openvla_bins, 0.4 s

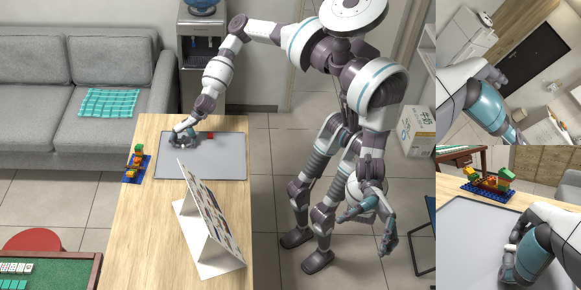R -176 16 2341, 1 95 31, -100 1 0, 14, tips 25 34 132, 26 81 134, 9 55 90. L 412 254 1328, -71 59 -40, -70 -49 52, 119, tips 21 14 152, 30 -130 154, 6 -130 154. Base. Camera 1616, 0 -73 -68

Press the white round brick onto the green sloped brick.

128 119 119 142 127 127 24 127 126 129 127 131 130 128 128 132 128 128 128 128 128 128 255 128 128 128 128 128 128 128 128 128 128 128 128
